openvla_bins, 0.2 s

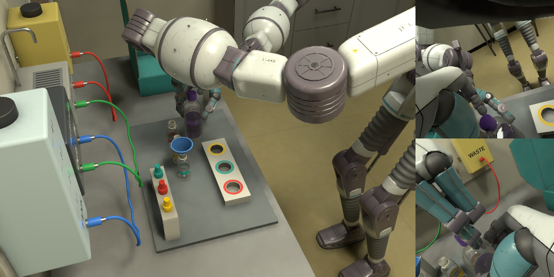R -41 -78 1279, -28 93 -26, -94 -21 25, 46, tips 21 24 153, 31 91 155, 6 91 154. L -44 -130 1231, 1 72 69, -83 39 -40, 19, tips 21 -31 153, 23 -85 155, 9 -55 93. Base. Camera 901, -2 -74 -67

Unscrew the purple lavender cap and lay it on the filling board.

128 128 128 128 128 128 66 128 128 128 128 128 128 128 128 128 128 129 128 127 129 130 41 128 128 128 128 128 128 128 128 128 128 128 128
